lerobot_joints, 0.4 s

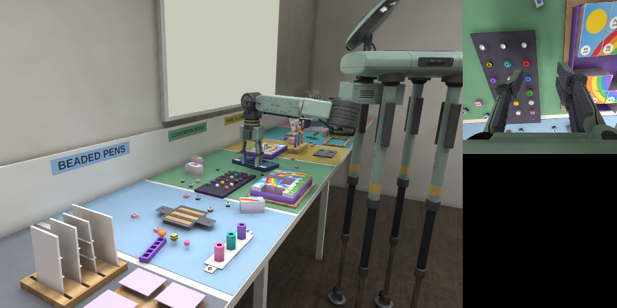R joints -80 103 81 118 75 92 80, 617 141 95, -1 1 -100, -87 48 1, 54. Torso joints 619. Base. Camera 614 1395 460, 7 -96 -26, -100 -7 1
{"j1.pos": -80.4, "j2.pos": 102.7, "j3.pos": 81.3, "j4.pos": 118.2, "j5.pos": 74.6, "j6.pos": 92.1, "j7.pos": 80.0, "grip.pos": 45, "t1.pos": 619.4, "forward.pos": 0.0, "left.pos": 0.0, "turn_left.pos": 0.0}

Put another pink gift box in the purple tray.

{"j1.pos": -63.5, "j2.pos": 103.3, "j3.pos": 84.9, "j4.pos": 105.7, "j5.pos": 75.9, "j6.pos": 91.3, "j7.pos": 77.8, "grip.pos": 45, "t1.pos": 619.4, "forward.pos": 0.1, "left.pos": 0.2, "turn_left.pos": 0.0}
